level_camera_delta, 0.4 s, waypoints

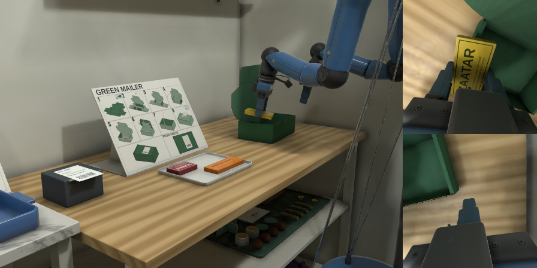R 453 293 1820, -20 97 16, 61 0 79, 0. L 238 310 1644, -15 99 7, 33 -2 94, 55. Base. Camera 1255, 0 24 97, 100 0 0

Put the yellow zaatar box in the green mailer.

R500500500 L536517562499528503490 B500500500
